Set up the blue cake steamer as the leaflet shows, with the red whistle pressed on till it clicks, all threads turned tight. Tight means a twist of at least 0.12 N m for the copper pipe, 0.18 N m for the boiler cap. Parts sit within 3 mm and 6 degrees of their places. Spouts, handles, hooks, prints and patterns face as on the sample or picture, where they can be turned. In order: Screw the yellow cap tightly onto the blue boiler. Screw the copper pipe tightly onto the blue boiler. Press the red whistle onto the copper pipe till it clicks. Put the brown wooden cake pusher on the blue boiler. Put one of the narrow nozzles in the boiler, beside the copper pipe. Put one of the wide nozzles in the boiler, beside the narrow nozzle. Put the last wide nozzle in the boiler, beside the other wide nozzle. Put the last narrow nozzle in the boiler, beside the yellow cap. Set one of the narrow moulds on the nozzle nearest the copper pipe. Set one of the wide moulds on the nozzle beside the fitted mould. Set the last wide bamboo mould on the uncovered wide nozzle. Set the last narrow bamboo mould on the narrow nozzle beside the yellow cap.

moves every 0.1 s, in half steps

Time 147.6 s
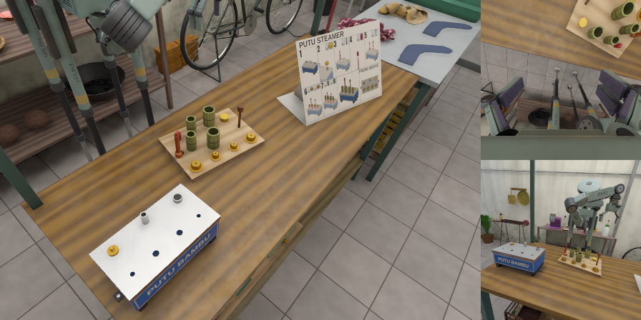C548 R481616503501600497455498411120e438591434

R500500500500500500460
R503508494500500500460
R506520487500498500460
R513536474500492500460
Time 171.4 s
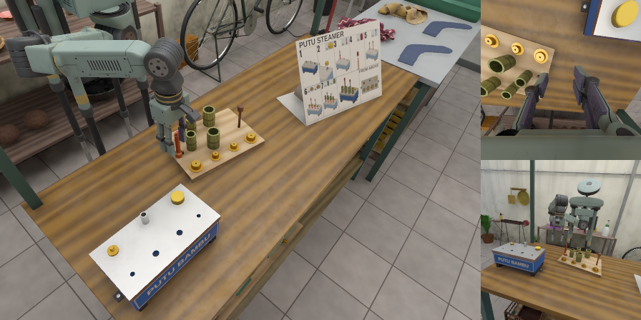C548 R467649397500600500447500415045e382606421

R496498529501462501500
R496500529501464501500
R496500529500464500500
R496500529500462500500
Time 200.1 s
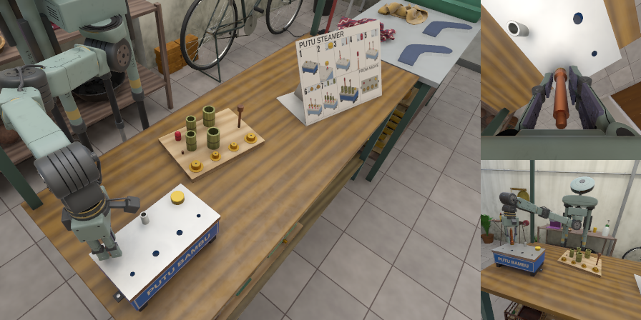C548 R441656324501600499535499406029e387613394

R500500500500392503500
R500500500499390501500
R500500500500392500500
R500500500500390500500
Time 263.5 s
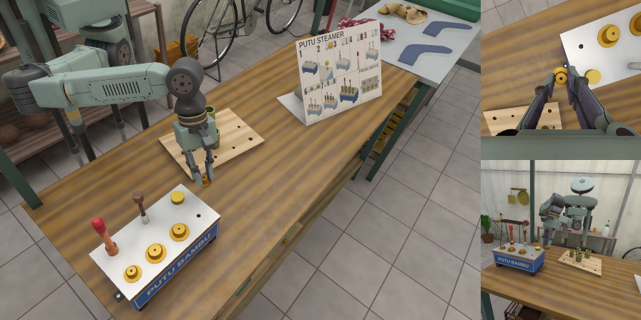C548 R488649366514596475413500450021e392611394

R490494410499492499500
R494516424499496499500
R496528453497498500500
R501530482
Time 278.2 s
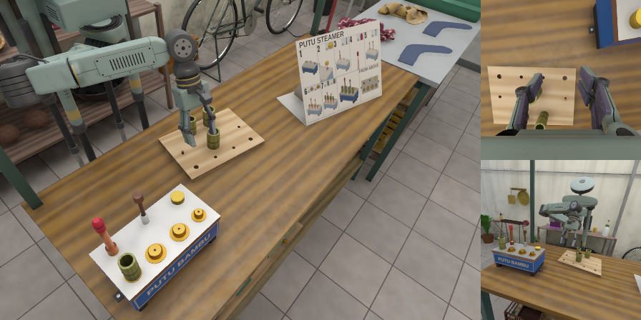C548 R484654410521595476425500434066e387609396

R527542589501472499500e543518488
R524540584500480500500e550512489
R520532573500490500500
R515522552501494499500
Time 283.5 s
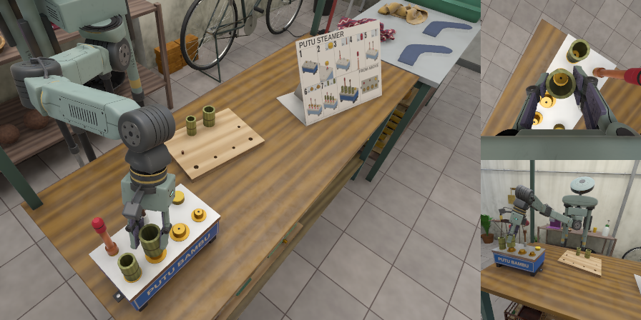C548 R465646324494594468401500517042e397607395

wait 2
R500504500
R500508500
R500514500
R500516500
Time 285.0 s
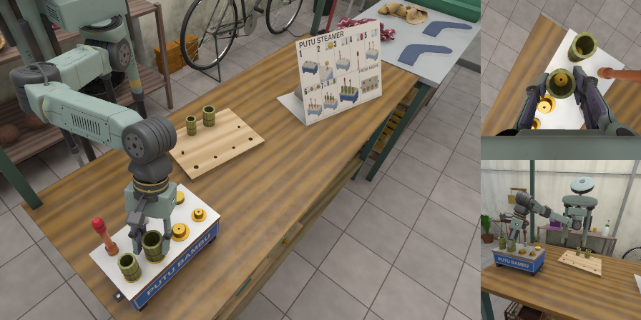C548 R465653324494594468401500517042e395610394

hold
hold
hold
hold
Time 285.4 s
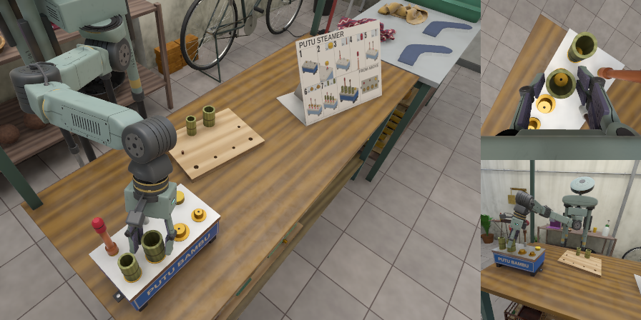C548 R465653324494594468401500517057e395610394

hold
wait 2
R500484500500500500508
R500466503
R502440507500498500500
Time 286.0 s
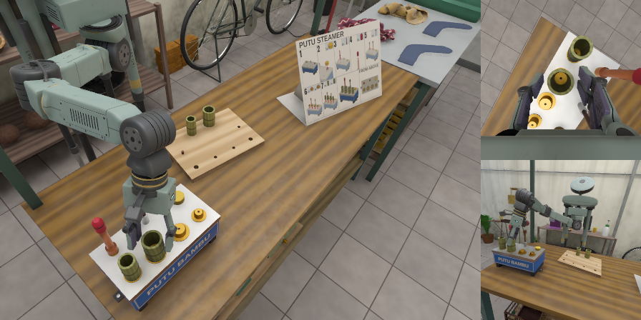C548 R465648324495595468401500516064e396609395

R502422515500496500500
R504412531500490500500
R507416549500484500500e491466513
R510430569500482500500
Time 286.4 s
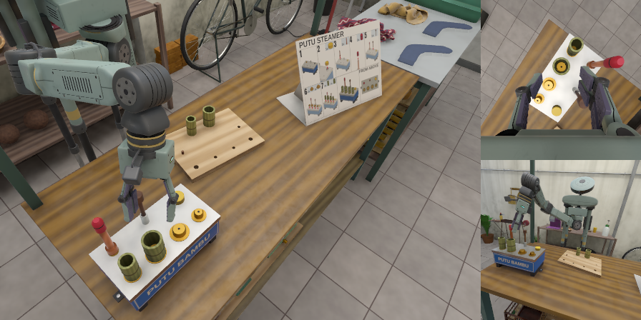C548 R466629332498594467400500508065e396601397

R513448587500480500500
R514468597501480501500
R516488601503480500500
R518504605503478500500
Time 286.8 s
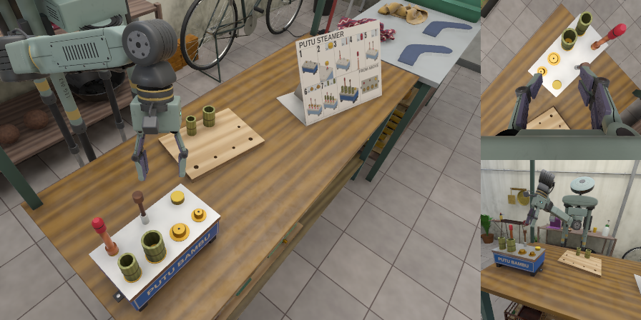C548 R470623354503594467400500492065e388596401

R515512605501478501500
R515520603501480501500
R516526604503480500500
R516532604503480500500
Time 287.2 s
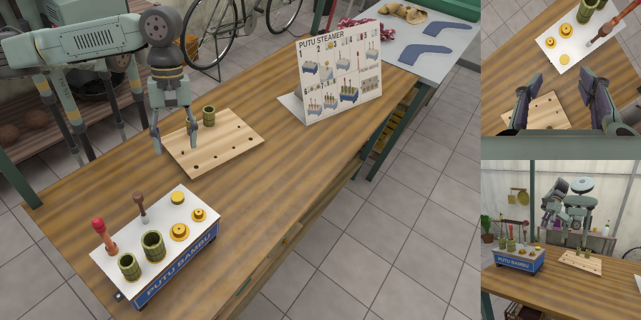C548 R473627373507594467402500478065e382596402

R515536603503480500500
R516536601503478500500e498516493
R515538600503478500500e505516491
R515538600503480500500e511512491
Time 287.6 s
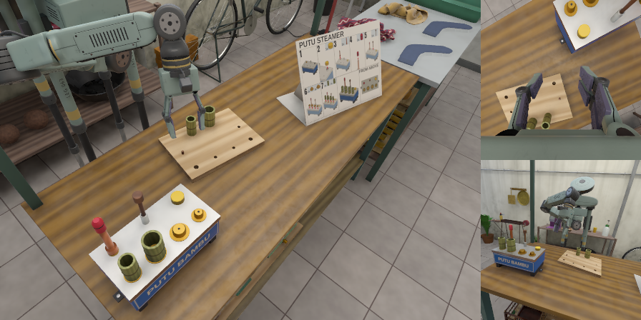C548 R476635398512594469408500462065e381598401

R516538601503480500500
R518538603503478500500
R516538604503478500500
R515536603501480501500
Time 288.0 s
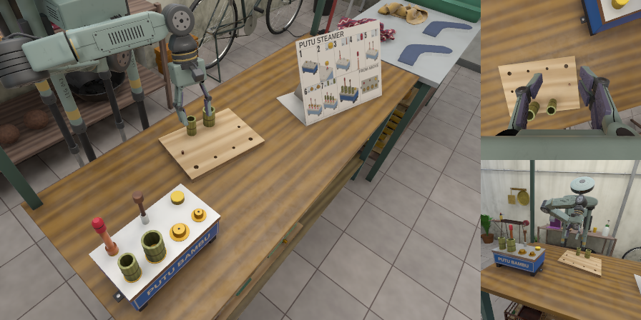C548 R479643420517594472415500448065e387598400

R515536603501480501500e551500492
R516538601503478500500e568526481
R514538597503478500500e576528482
R514540597503480500500e578506498
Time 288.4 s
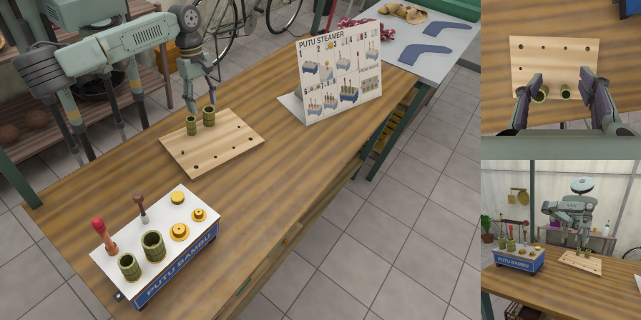C548 R482650439520595475423500436065e401601397

R514540594500484500500e580496505
R512544584500488500500e591518501
R510546569e585526502
R508540545503498500500e555518502
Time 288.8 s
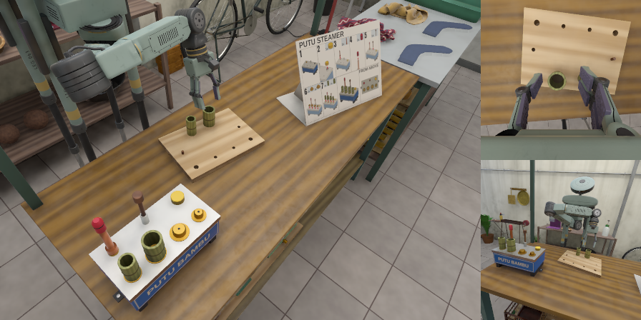C548 R485661459522595477429499430065e419603398

R504530522e526510502
R500516508
R499506501
hold
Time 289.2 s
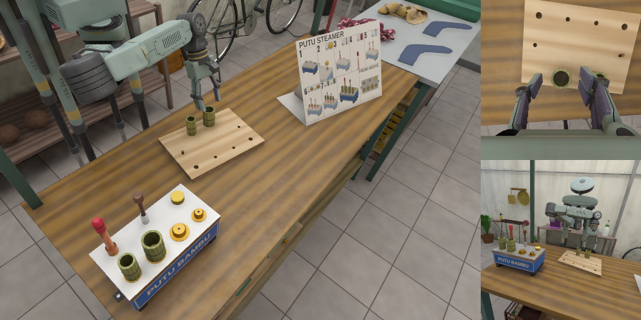C548 R485664461522595477429500430065e423604398

hold
hold
R500510500
R500524500
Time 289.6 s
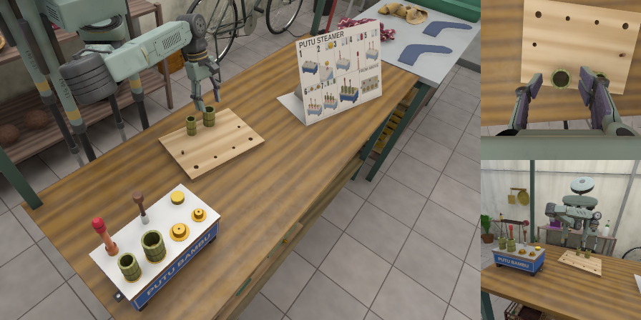C548 R485666461522595478429500430065e423604398

R500538500
R500546500
R500540500
R500532500500500500473
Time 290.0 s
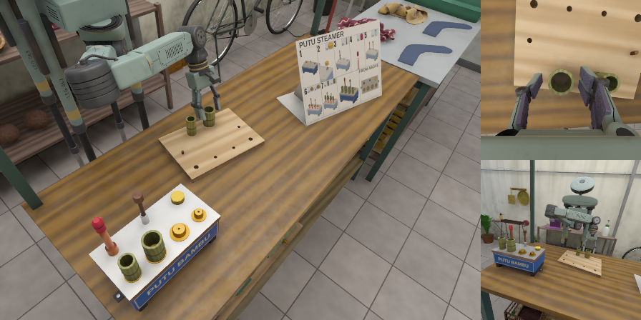C548 R485675461522595477429500430065e424607398

R500522500
R500516500
R500508500
hold
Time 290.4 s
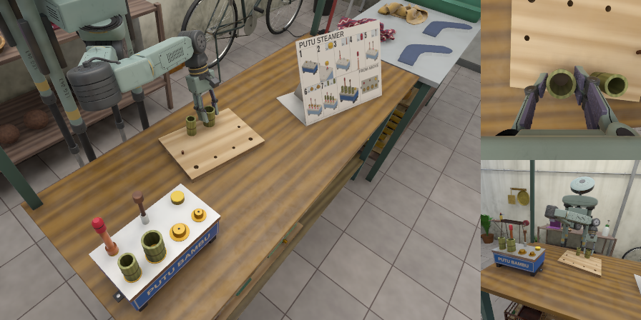C548 R485678461522595477429500430046e425609397

R500502500
hold
hold
R500486500500500500494
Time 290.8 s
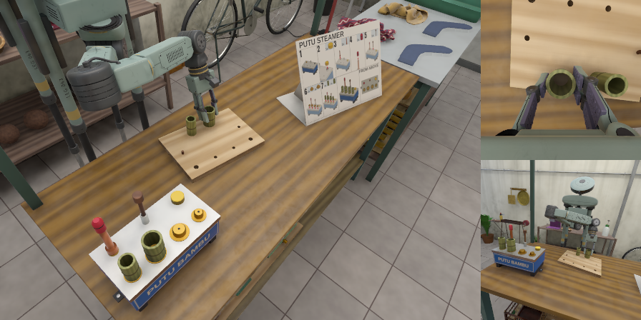C548 R485677461522595478429500429042e425609397

R500466497
R498442487500502500500
R497428473500506500500
R498424452500514500500e450486495
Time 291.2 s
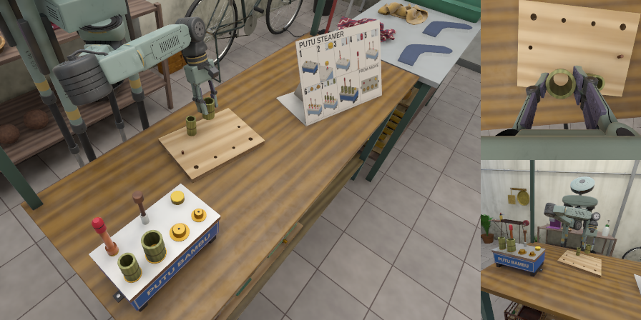C548 R485664456522595477427500432042e420605397

R497426432500518500500
R493440418499520501500
R493452407499522501500
R494462400500524500500
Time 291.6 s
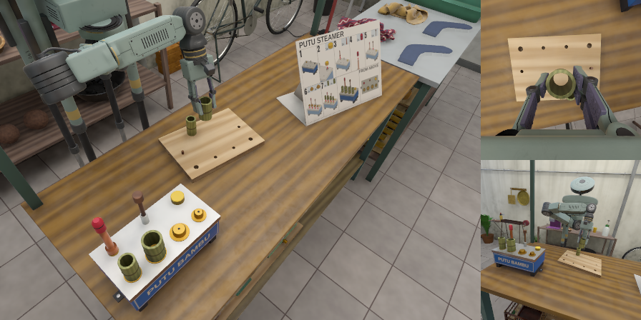C548 R484652438518595474417500444042e406604396

R494472400499522499500
R492478396497522500500
R492484396497522500500e459512498
R492488396500522500500
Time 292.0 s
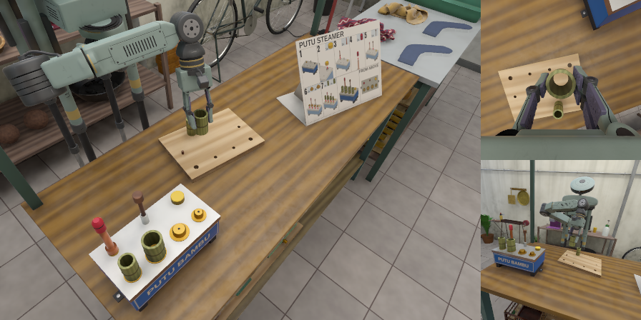C548 R482647416513595471409500458042e394606396

R492490393500522500500
R492490396497522500500
R492492396497522500500
R494490397497522500500
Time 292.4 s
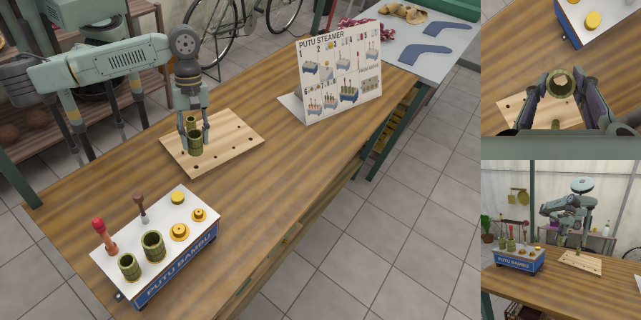C548 R480645392508595470403500474042e389607396

R494490397497522500500
R494490397499522499500
R492490393499522499500
R494490394497522500500
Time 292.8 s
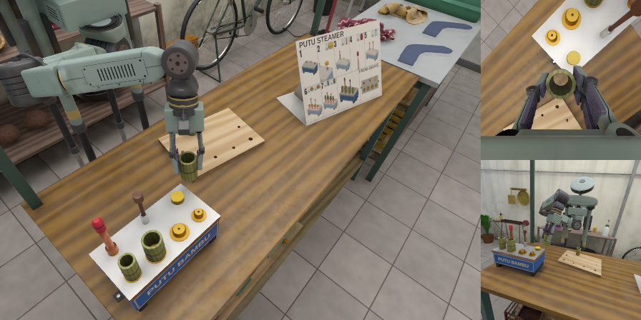C548 R478643369503595469400500491042e389607396

R494490397497522500500
R495492398497520500500
R495496398497518500500e532508494
R496504407497512500500
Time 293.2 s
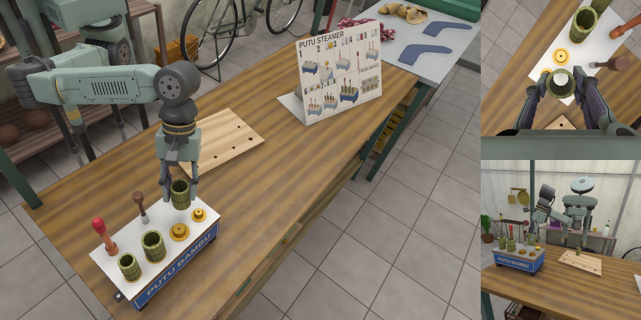C548 R477642347498595469400500505042e395607395

R498514419499508499500
R499520448
R502522472
R504516490
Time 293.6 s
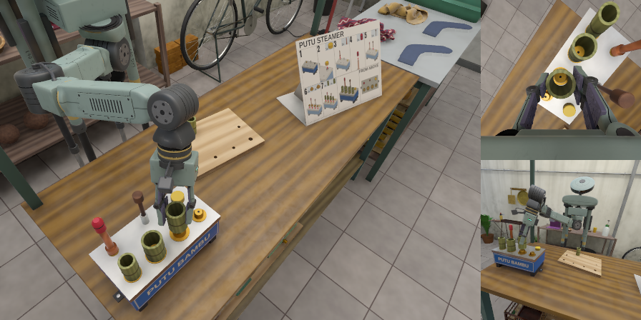C548 R476646337498595469400500508042e398610394

hold
R501500501
hold
hold
R500504500
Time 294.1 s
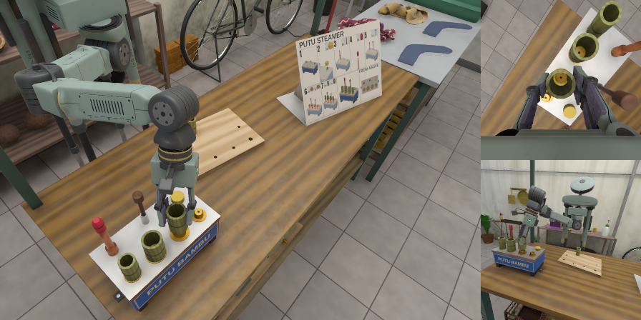C548 R476646337498595468400500508042e398610394

R500508500
R500514500
R500516500
R500516500
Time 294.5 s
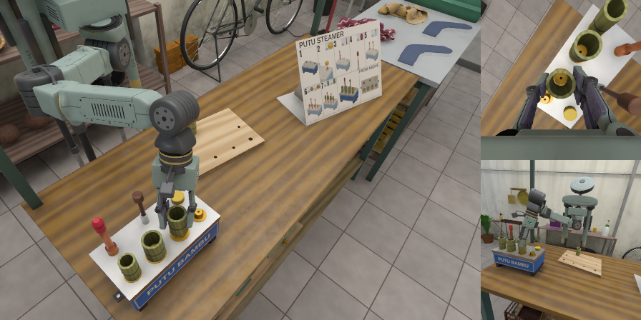C548 R476649337498595468400500508042e398612393

R500516500
R500518500
R500516500
R500510500
